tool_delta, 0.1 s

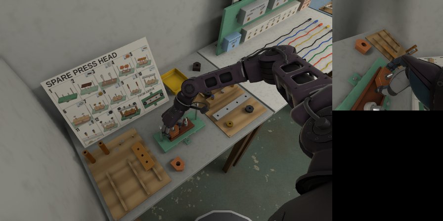R -10 697 399, 0 100 1, -81 1 -59, 43, tips 13 11 105, 20 67 106, 6 67 105, -9 36 47, -18 35 42. Base. Camera 741, -5 81 58, 100 6 0

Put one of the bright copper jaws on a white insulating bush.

R500500504500500500485t501520496i499490499m500491498r500500500l500500500 B500500500
